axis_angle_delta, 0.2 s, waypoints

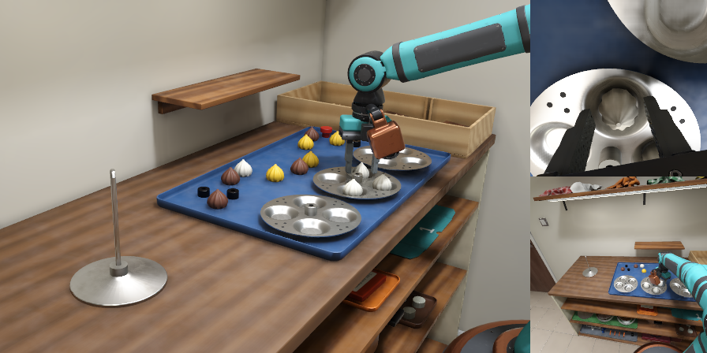R 521 137 33, 0 0 -100, -68 -73 0, 50. Camera -189 1239 492, 63 -69 -35, -73 -69 3

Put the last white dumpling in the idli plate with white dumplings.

position: 0.5 0.4 2.5; rotation: -0.90 0.37 -0.23 0.4
